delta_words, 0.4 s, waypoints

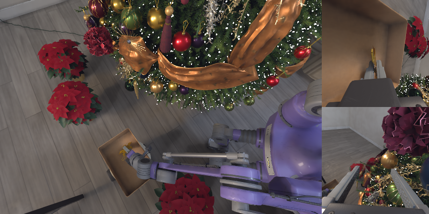R 208 70 419, -85 43 32, 29 -13 95, 80. L -154 922 113, -50 74 44, -56 -67 49, 6. Camera 1356, 5 93 38, 100 -5 0

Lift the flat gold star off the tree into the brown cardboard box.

R right 0 L right 1 tipaway 0 open 26
